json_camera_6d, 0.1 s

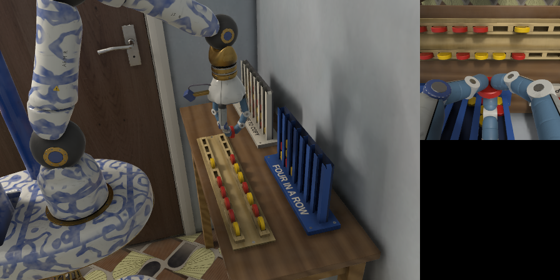R 50 -27 944, 10 83 55, 31 -55 78, 8, tips 0 -11 145, 10 5 144, -13 8 146. Base. Camera 1425, -9 -83 -54
{"arm": {"position": [0.050, -0.027, 0.944], "rotation": [-0.945, -0.090, 0.315, 0.311, -0.547, 0.777], "gripper": 0.008, "thumb": [0.000, -0.011, 0.145], "index": [0.010, 0.005, 0.144], "middle": [-0.013, 0.008, 0.146]}, "base": [0.000, 0.000, 0.000]}

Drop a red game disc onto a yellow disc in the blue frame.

{"arm": {"position": [0.086, -0.055, 0.916], "rotation": [-0.945, -0.090, 0.316, 0.312, -0.546, 0.778], "gripper": 0.000, "thumb": [0.000, -0.008, 0.143], "index": [0.007, 0.008, 0.144], "middle": [-0.004, 0.000, 0.142]}, "base": [0.000, 0.000, 0.000]}
